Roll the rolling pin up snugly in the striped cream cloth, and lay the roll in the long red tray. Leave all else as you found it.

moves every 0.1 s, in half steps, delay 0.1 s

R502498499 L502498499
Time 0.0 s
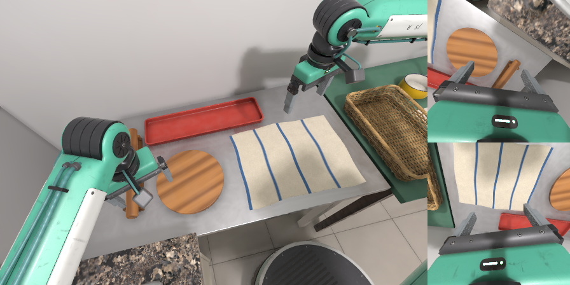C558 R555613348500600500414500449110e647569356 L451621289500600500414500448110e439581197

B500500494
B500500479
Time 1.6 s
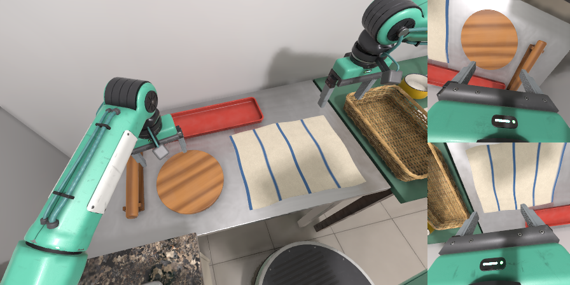C558 R581615348500600500402500483092e672569346 L456625315501600500406501465097e438583224

R526514468500536500494 L415534528501506502494
R528514467500538500500 L414538526501506502500e504508525
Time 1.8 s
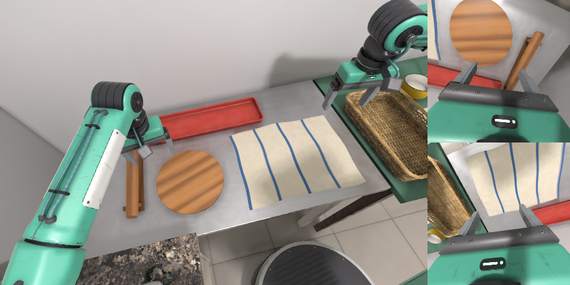C558 R583616345500600500400500496086e675569345 L446629318500600500406500467091e438584225

R526512468500536500494 L416542525501506502495
R526512468500536500500e521496493 L420548525501506502500
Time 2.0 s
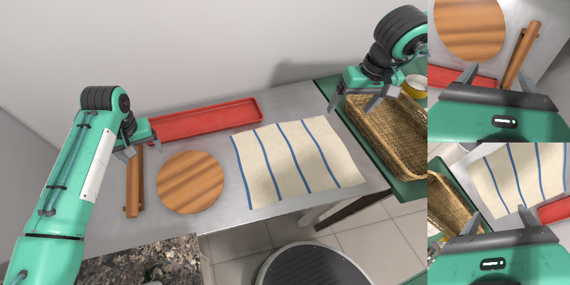C558 R586618342500600500401500510080e678569345 L437633321500600500405500469086e439585227

R525514466500536500494e521494493 L426556524501506502495
R525514466500536500500e521498493 L432562521501506502500
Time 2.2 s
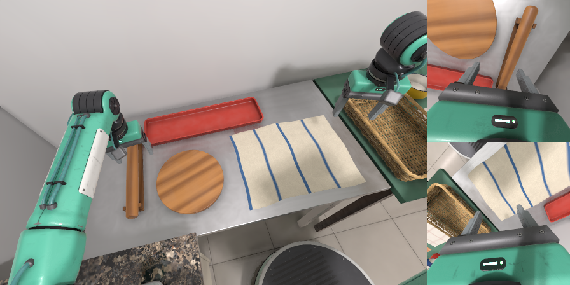C558 R588620338500600500403500523074e680569344 L428639323500600500404500471081e439587230

R526516468500536500494e520502494 L440564519501506502497
R524516469498536501500e520502494 L453554514501506502500
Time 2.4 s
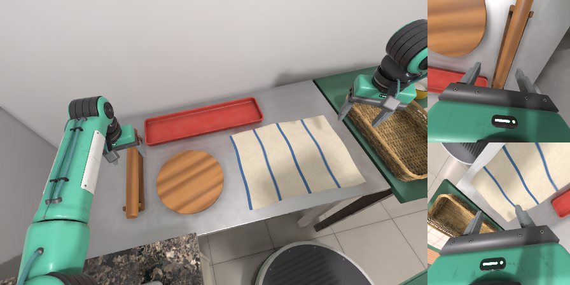C558 R591621335500600501407500536068e683568343 L421646325500600500404500474078e440589233

R524516469498536501494 L469538510
R526520468500536500500 L484520504
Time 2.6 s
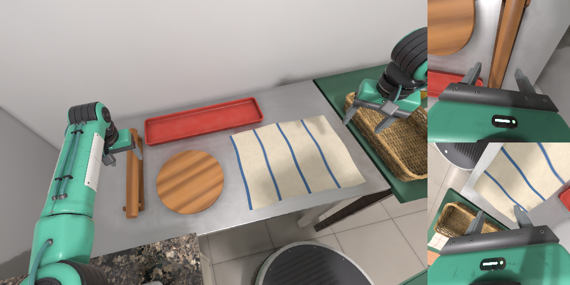C558 R593623332500600500412500548062e685568342 L416652327500600500403500476078e441592236

R524520469500536500494
R523522472500536500500
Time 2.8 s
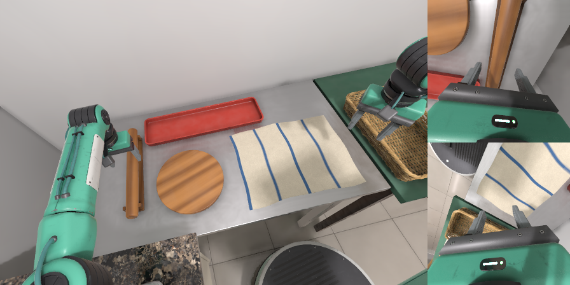C558 R595626328500600500420500559056e687569341 L415654327500600500403500476078e441593238

R522524473500536500494
R522526473500536500500
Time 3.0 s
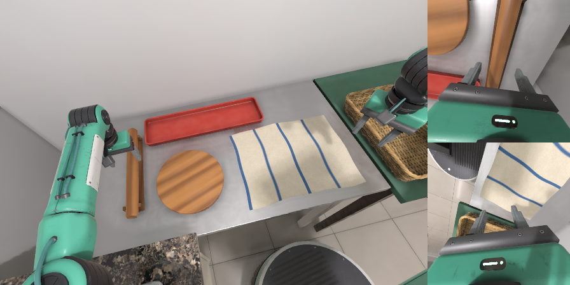C558 R598628325500600500428500570050e689569341 L415653327500600500403500476078e441593238

R522526473500536500494
R521526475500536500500e512502496
